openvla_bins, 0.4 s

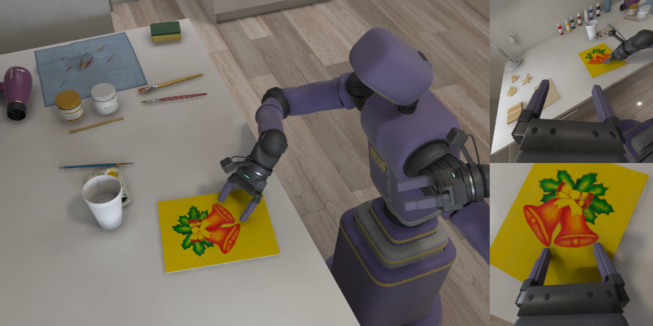R -26 102 1305, -51 83 22, -67 -54 51, 68. L 289 57 993, -96 20 21, 12 -39 91, 68. Camera 1030, 0 -69 -72

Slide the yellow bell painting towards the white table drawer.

142 164 93 124 113 118 255 128 128 128 128 128 128 255
